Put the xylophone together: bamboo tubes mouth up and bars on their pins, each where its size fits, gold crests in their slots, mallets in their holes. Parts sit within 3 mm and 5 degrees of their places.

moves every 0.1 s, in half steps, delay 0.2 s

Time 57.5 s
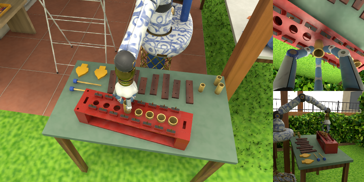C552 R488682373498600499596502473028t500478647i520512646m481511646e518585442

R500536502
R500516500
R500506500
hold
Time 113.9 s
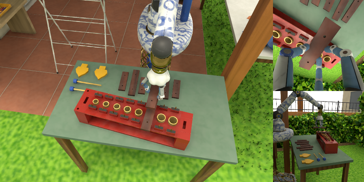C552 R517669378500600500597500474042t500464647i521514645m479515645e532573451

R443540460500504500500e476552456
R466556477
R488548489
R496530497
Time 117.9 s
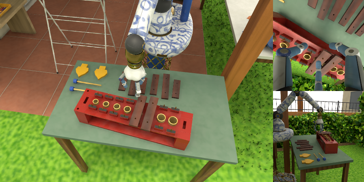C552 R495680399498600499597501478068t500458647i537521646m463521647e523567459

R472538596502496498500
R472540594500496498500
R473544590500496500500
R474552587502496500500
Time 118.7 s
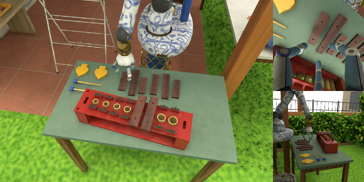C552 R483701438499600499599501485068t500458647i537521646m463521647e507567465

R498550512
R499532504500500500500
R500514500
hold
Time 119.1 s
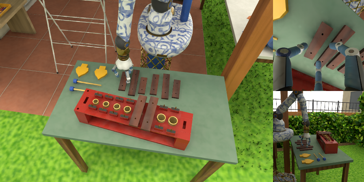C552 R481715443499600499599501486068t500458647i537521646m463521647e498575460

hold
hold
R500500500
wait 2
R500506502t500503500i498499500m502499500
R500514502i496498500m504497499
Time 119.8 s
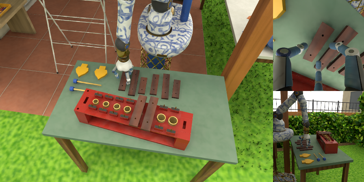C552 R481716443499600499599500486068t500458647i537521646m463521647e498575460

R500524502t500502500i498500500m502499500
R500530502t500503500i496498500m504498500
R500524500t500501500i500500501m500500501
R502516500t500499500m499500500
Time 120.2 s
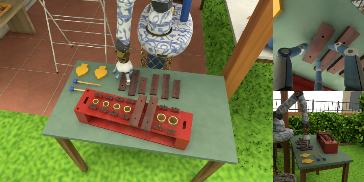C552 R481720444500600499599500486063t500460647i534520646m466520646e495579458

R502508500t500499500i501501500
hold
Ri501501500
R500502500
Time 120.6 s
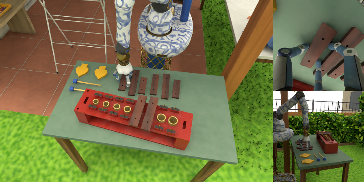C552 R481723444500600499599500486062t500461647i534519646m466519646e494581457

Rt500503500i498499500m502499500
Rt500505500i496498500m504498500
hold
Rt500505500m504498500
Rt500501500i496498500m504498500
hold
Ri501500500m504497500
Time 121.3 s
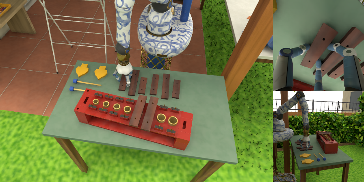C552 R481723444499600499599501486055t500464647i530518646m470518646e494581457

Rm504497500
Rt500503499i498498499m502498499
Rt500507498i492495498m507495498
Rt500511497i487492496m511493496
Rt500511497m511493496
Rt500512497i493493498m508493497
Ri497493499m503493498
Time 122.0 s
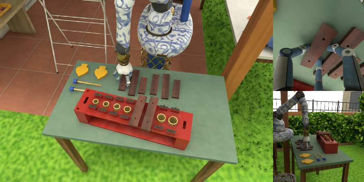C552 R481723444499600499599501486046t500464646i524516645m477516645e494581457

Ri499493499m501493499
Ri499492499m500492499
hold
R500500500
R500490500i500491499m500491499
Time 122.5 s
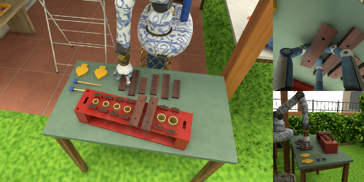C552 R481723444499600499599501486043t500464646i521515645m479515644e494581457

R500476500i495494498m505494498
R500456498
R500436492500502500500e544454523
R497420477
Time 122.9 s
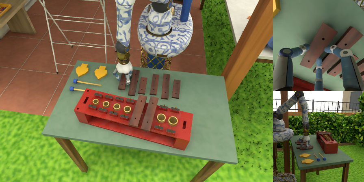C552 R481718443499600499599501486042t500464647i521515645m479515645e497577459

R497412463500504500500
R496414450
R495420436502504498500
R495430423502504498500
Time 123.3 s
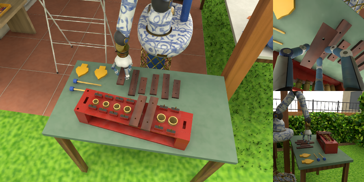C552 R481699436499600499599501484042t500464647i521516645m480516645e509566466

R495436417500506500500
R494444413500506500500
R494450409500504500500
R495452407500504500500
